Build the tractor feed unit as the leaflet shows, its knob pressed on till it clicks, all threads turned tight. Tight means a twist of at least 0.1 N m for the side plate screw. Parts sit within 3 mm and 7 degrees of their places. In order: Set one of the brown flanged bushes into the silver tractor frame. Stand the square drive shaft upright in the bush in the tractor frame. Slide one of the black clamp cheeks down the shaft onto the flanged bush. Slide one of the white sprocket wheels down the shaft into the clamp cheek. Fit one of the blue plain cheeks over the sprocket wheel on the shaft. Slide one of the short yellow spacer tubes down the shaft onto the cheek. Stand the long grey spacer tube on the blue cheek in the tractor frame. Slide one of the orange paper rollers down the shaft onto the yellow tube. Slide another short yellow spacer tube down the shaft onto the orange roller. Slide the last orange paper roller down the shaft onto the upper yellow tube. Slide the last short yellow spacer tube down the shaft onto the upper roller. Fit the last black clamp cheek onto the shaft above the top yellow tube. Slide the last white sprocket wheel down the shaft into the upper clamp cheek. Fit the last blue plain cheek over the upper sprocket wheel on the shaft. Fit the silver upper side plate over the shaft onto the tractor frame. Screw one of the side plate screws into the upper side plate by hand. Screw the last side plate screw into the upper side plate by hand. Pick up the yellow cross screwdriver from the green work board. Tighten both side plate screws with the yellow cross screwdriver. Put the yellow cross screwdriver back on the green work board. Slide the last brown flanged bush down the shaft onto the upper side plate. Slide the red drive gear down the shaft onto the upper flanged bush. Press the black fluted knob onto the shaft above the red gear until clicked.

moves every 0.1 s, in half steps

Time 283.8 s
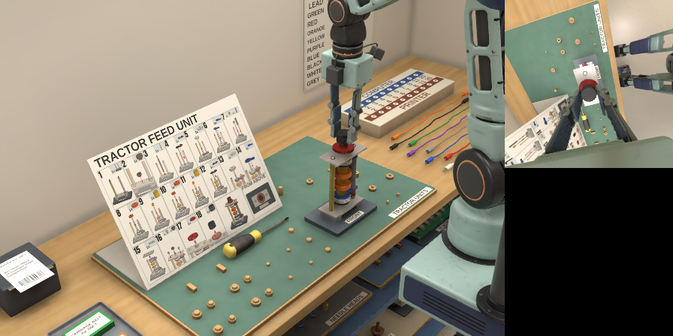C531 R544676580500600500571501429033e589567515

R500502500
hold
hold
R500508500
R500516500
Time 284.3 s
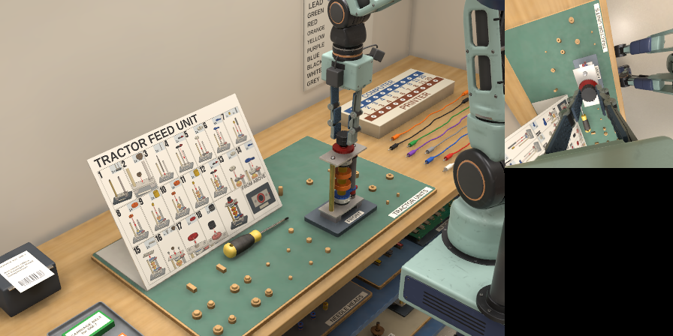C531 R544678580499600500571501429033e588568515

R500520500
R500518500
R500516500
hold
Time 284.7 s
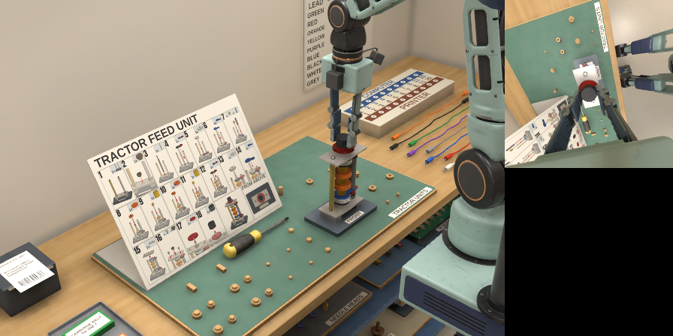C531 R543679580499600501571501429033e588568516

R501516498500500500500
hold
hold
R500506500
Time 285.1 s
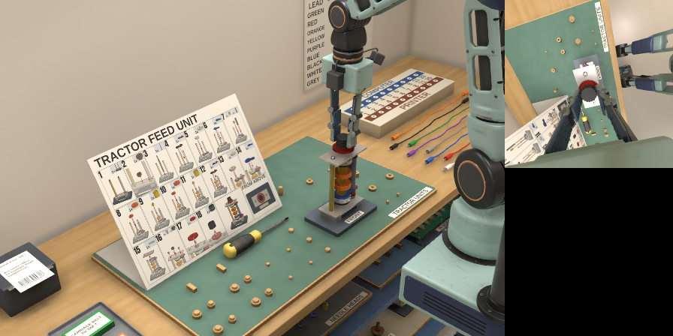C531 R544679580499600501571502429033e588568516

R501498498
R501494498
R500490500
R500490500
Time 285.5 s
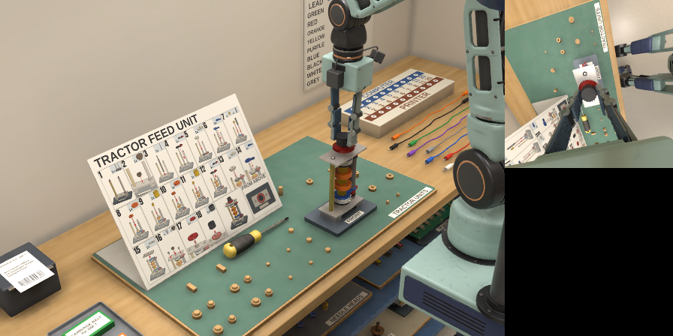C531 R544678580499600501571501429033e588568515

hold
R500498500
hold
R500500500
R500506500
R500512500
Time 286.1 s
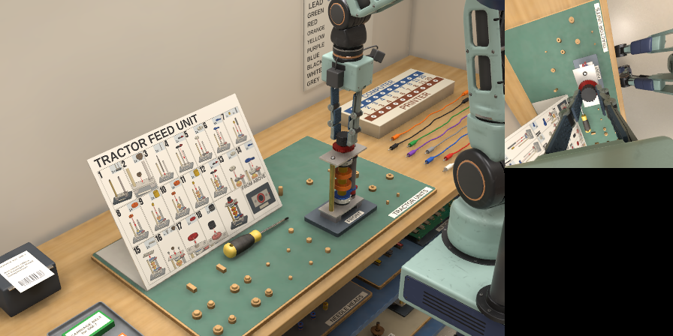C531 R544678580499600501571501429033e588568515

hold
hold
R500502500500500500513
hold
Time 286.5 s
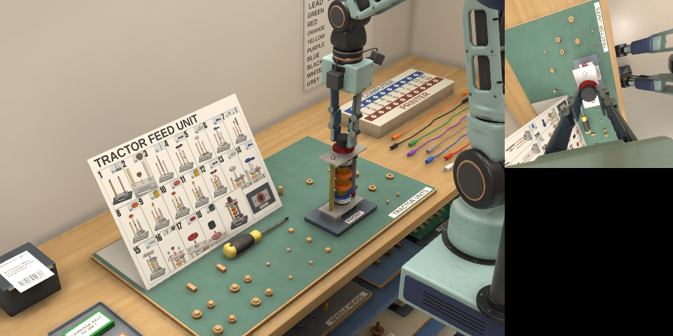C531 R544679580499600501571501429033e588568515

hold
hold
hold
hold
R500476500
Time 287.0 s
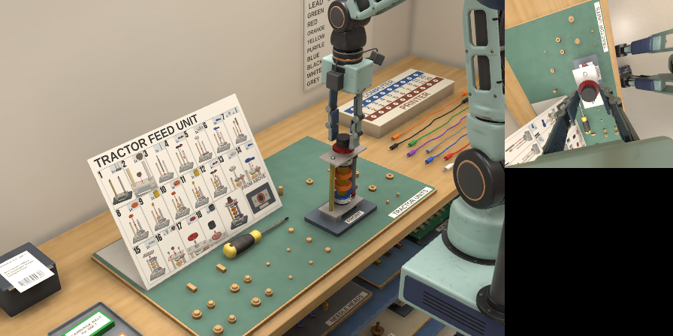C531 R544679580499600501571501429046e588568516

R501452498
R510436488
R518434482
R513458488
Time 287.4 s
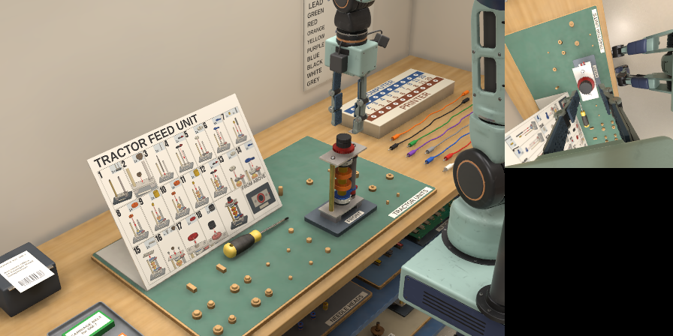C531 R546667578499600501571502430046e591566508

R505486497
hold
hold
hold
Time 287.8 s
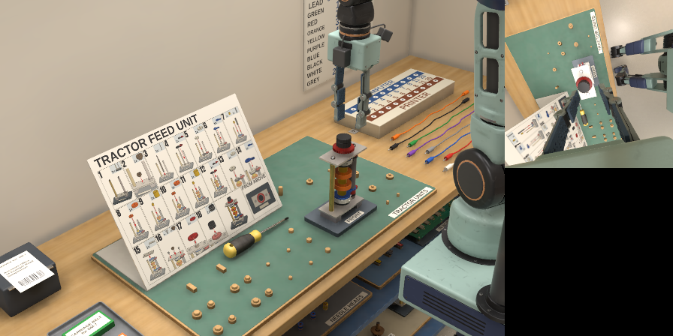C531 R546665577499600501571501429046e592566507

Re491500495
hold
hold
hold
